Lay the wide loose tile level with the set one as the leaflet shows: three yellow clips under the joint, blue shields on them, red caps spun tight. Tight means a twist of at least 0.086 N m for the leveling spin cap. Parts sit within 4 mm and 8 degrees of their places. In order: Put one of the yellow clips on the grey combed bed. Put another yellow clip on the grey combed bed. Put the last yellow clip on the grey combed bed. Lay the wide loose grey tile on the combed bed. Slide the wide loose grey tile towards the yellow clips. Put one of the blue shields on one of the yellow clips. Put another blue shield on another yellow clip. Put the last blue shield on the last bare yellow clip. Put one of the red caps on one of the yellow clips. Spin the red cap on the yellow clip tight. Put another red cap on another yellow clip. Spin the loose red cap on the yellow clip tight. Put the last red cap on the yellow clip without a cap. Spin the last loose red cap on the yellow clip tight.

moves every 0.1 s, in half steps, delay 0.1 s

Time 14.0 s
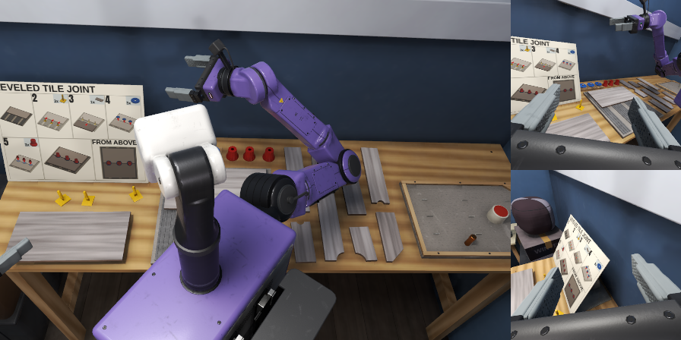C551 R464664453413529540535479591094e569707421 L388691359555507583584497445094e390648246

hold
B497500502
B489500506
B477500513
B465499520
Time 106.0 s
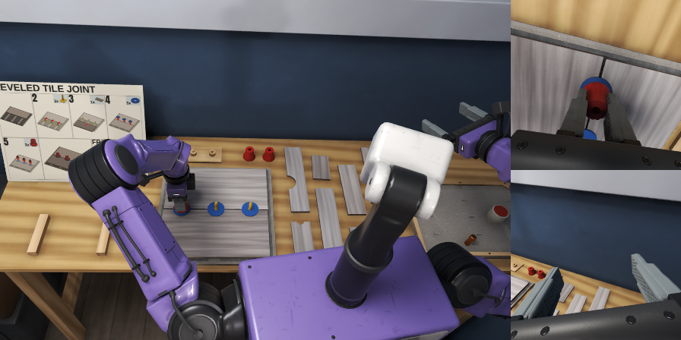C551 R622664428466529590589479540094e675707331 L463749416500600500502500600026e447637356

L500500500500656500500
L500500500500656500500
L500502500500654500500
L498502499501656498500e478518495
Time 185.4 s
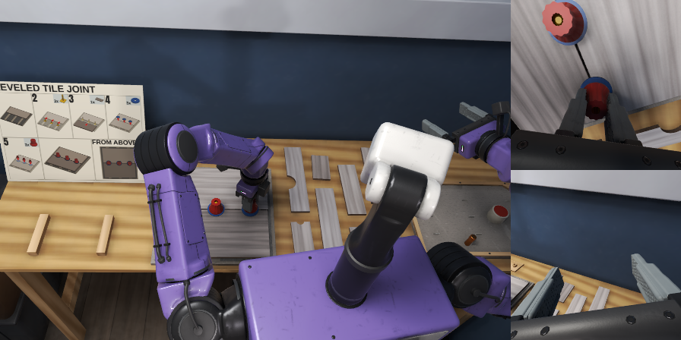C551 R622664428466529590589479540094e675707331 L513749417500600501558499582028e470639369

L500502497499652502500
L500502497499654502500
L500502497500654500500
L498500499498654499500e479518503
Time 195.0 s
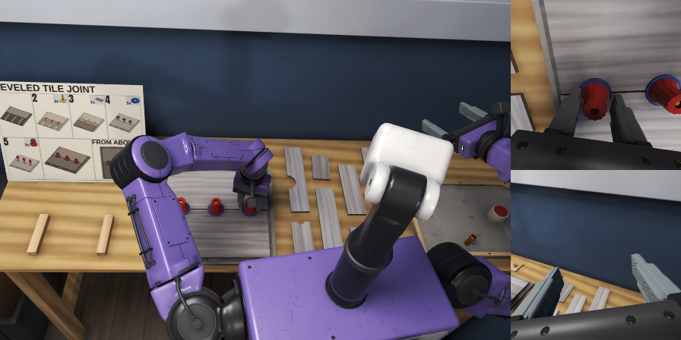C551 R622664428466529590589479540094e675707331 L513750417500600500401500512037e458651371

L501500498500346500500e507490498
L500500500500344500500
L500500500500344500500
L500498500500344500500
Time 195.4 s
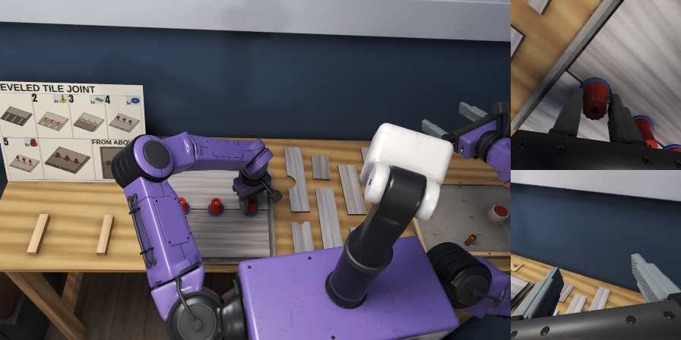C551 R622664428466529590589479540094e675707331 L513750417500600500422500438036e459650371

L500500500500344500500
L500500500500344500500e511486499
L500500500500344500500
L500500500500344500500
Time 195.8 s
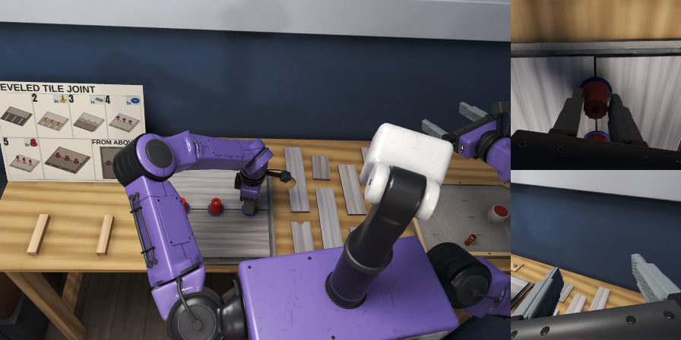C551 R622664428467529590589479540094e675707331 L513750417500600500493500400036e460649371

L500500500500344500500
L500500500500344500500
L498500499500344500500e517484499
L498500499500344500500
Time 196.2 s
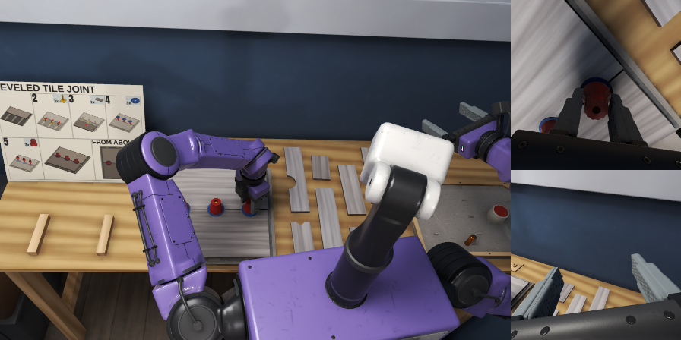C551 R622664428466529590589479540094e675707331 L513750417500600500569500428036e461647371

L500498500500344500500
L500498500499344502500
L500500500499344502500e525480498
L500500500499344502500
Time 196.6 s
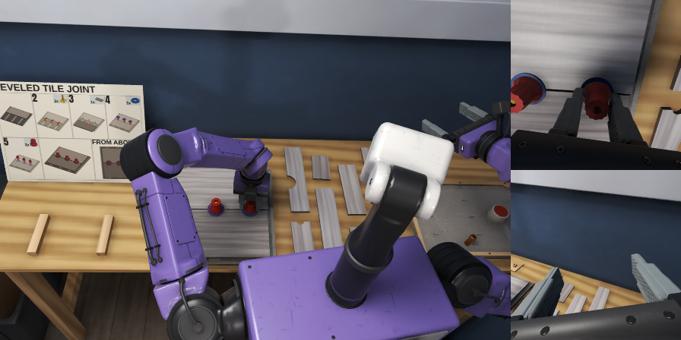C551 R622664428467529590589479540094e675707331 L513750417501600500600499502036e464644371

L500500500500342500500
L500500500502342501500
L500500500500344500500e534478495
L500500500500344500500
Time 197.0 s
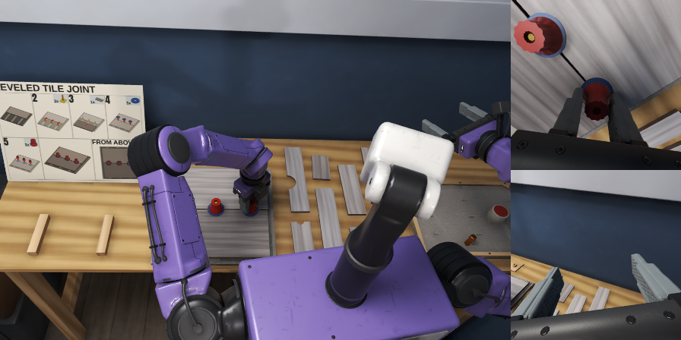C551 R622664428467529590589479540094e675707331 L513750417500600500566500575036e468641370

L500500500500344500500
L500498500499344502500
L500498500499344502500
L498498499500352500495e545478494
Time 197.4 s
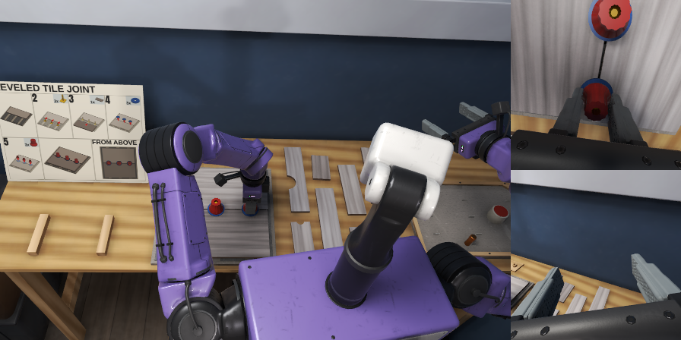C551 R622664428467529590589479540094e675707331 L513750417500600500489500599036e474638370

L500500500500392500500
L498500499500438500492
L500500500500478500500
L500500500500504500500
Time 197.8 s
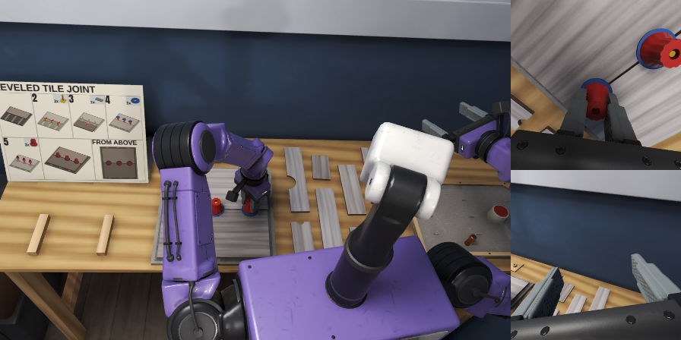C551 R622664428467529590589479540094e675707331 L513750417500600500431500572026e479635369

L500500500500550500500
L500500500500594500497
L500502500500630500500
L498502499500646500500
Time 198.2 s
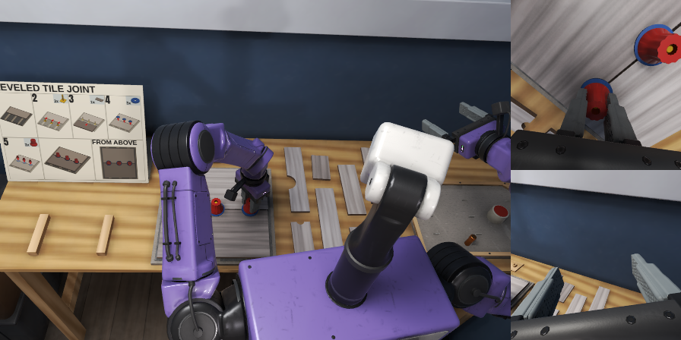C551 R622664428466529590589479540094e675707331 L513750417500600500443500582026e478636369

L498502499500652500500e461522506
L498502499500654500500
L500502500500656500500
L500502500498656499500
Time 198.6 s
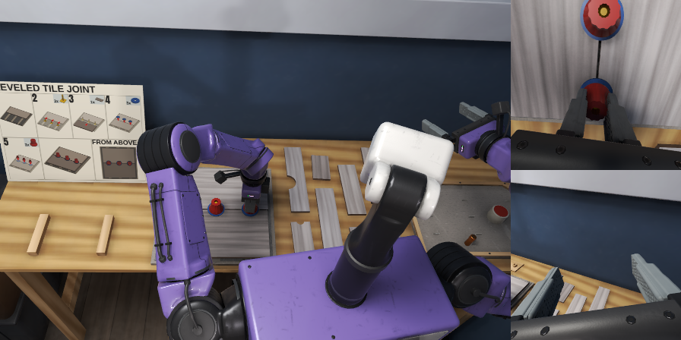C551 R622664428466529590589479540094e675707331 L513750417500600500518500598026e471639370

L498502499498656499500e470522504
L500502497498654499500
L500502497500654500500
L500502497500654500500
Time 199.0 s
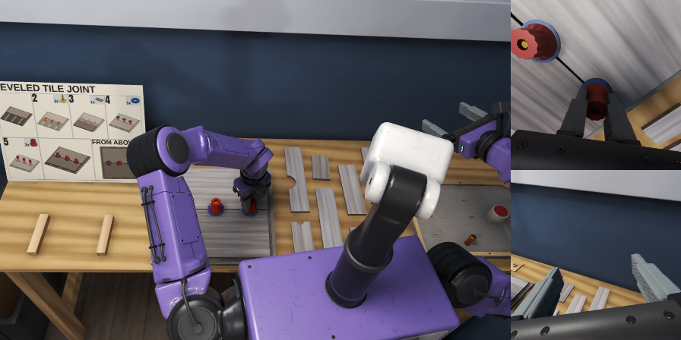C551 R622664428466529590589479540094e675707331 L513750418500600500585500553026e466642371

L498502496500656500500
L497502497498656499500e482516503
L497502497498656499500
L497502497499654502500
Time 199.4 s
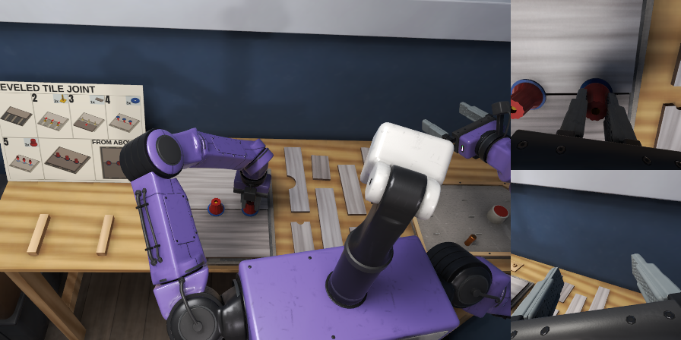C551 R622664428466529590589479540094e675707331 L513750418500600501596500474026e463645371

L497502497500654500500
L497502497500656500500
L497502497500656500500
L498502499499656502500e494508500
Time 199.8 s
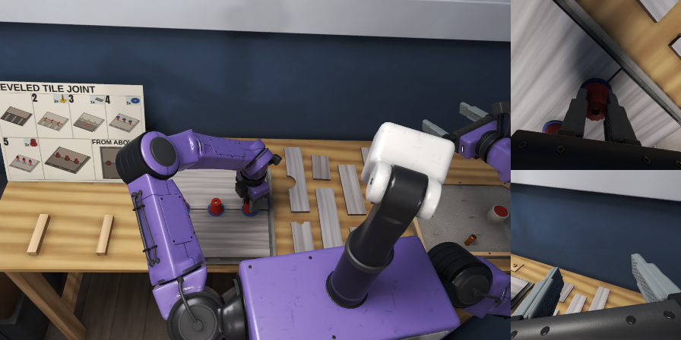C551 R622664428466529590589479540094e675707331 L513750417501600500546500411026e460648371

L498502499499654502500
L497502500499654502500
L497502500500654500500
L497502500500656500500
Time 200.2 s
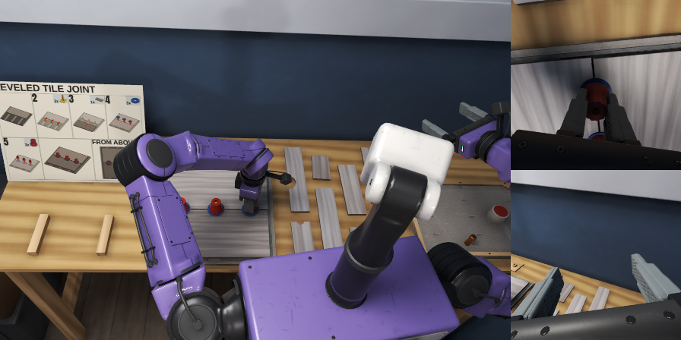C551 R622664428466529590589479540094e675707331 L513750417500600500466500406026e459649372

L497502500500656500500e494506500
L497502500500656500500
L497502500500656500500
L497502500500648500500
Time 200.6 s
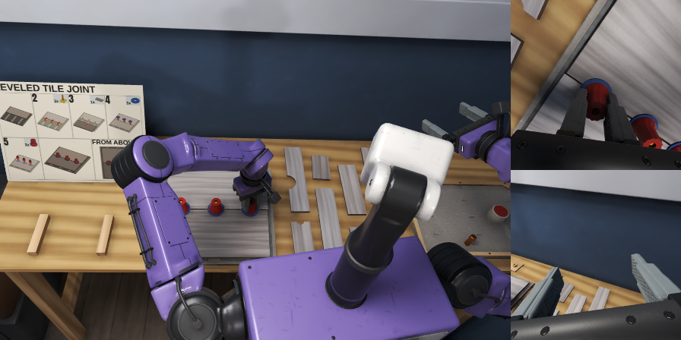C551 R622664428466529590589479540094e675707331 L513750417500600500408500461026e458651372

L497502500500610500500
hold
hold
hold
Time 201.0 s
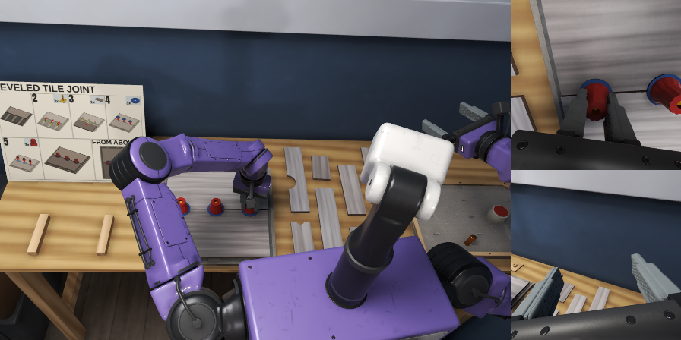C551 R622664428466529590589479540094e675707331 L513750417501600500403501525026e457652372

hold
hold
L499502502499454502510
L499502502499408502500e511492502
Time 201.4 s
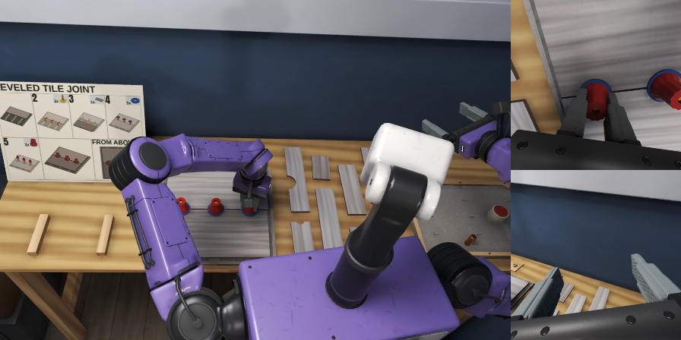C551 R622664428466529590589479540094e675707331 L513750417501600500404501528026e457652372

L500502500499368502500
L500500500502352501500
L501498498500346500500
L501500498500344500500
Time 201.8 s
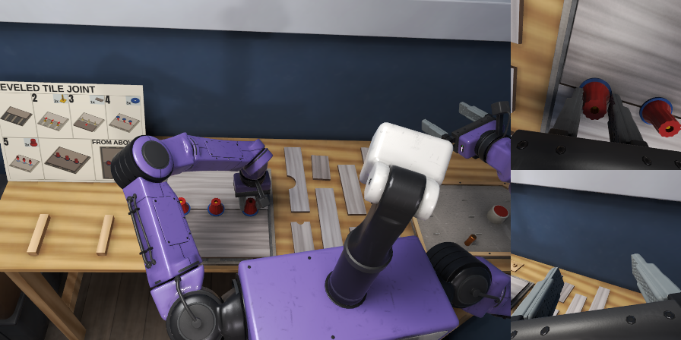C551 R622664428467529590589479540094e675707331 L513751417500600500403500474036e458651372

L500500500500344500500e508490499
L500500500500344500500
L500500500500344500500
L500498500500344500500
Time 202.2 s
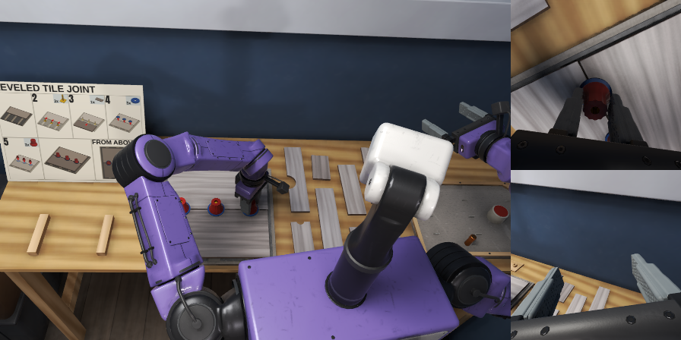C551 R622664428467529590589479540094e675707331 L513751417500600500454500411036e459650372

L500500500500344500500e511488499
L500500500500344500500
L500500500500344500500
L500500500500344500500
